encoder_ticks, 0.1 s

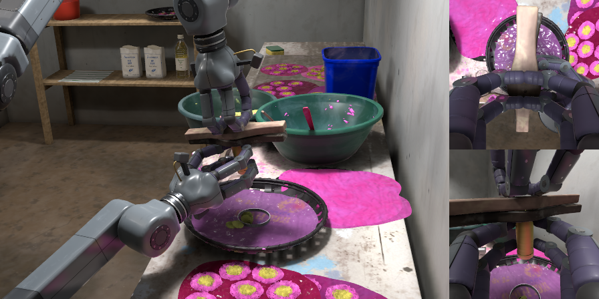R joints 11 2 -56 104 11 -6 83, 569 315 917, 51 83 23, 84 -54 11, 24, tips 21 -21 175, 22 23 175, -22 23 175, -22 -20 174. L joints -13 128 17 109 -65 71 -70, 563 315 971, 20 9 -98, -13 -99 -11, 0, tips 22 6 153, 22 -7 153, -22 -7 153, -22 6 153. Torso joints 482. Camera 749 -736 1380, -18 90 -39, 98 18 -4
2178,2066,1415,3233,2178,1985,2994,24,21,-21,175,22,23,175,-22,23,175,-22,-20,174,1900,3502,2238,3285,1313,2859,1248,0,22,6,153,22,-7,153,-22,-7,153,-22,6,153,482

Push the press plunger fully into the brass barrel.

2187,2063,1415,3248,2181,1979,2999,9,22,8,160,22,-18,153,-22,-17,154,-22,18,153,1889,3499,2229,3290,1305,2846,1251,0,22,-9,143,22,16,138,-22,16,138,-22,-16,138,482
